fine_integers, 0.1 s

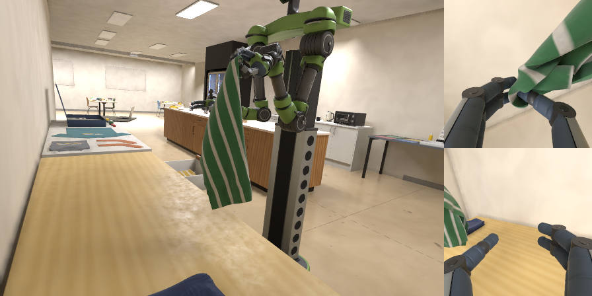R 499 -153 1241, 92 37 -14, 38 -92 8, 59, tips 0 -38 145, 12 38 146, -12 37 146. L 613 306 1431, 100 10 0, -6 57 -82, 0, tips 0 6 141, 12 -9 145, -12 -9 144. Base. Camera 1131 1012 1309, -56 -81 -21, -83 55 7
49938,-15263,124068,-21726,-5182,-19206,5873,0,-3838,14541,1152,3768,14638,-1151,3722,14638,61301,30572,143053,-8156,13927,-6711,0,0,646,14122,1152,-945,14502,-1152,-867,14420,0,0,0

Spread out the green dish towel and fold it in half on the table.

49856,-15233,124105,-21722,-5184,-19212,5935,0,-3829,14544,1152,3773,14643,-1151,3759,14641,61172,30631,143098,-8160,13914,-6719,0,0,-1148,13166,1151,743,13755,-1151,769,13629,-5,3,1
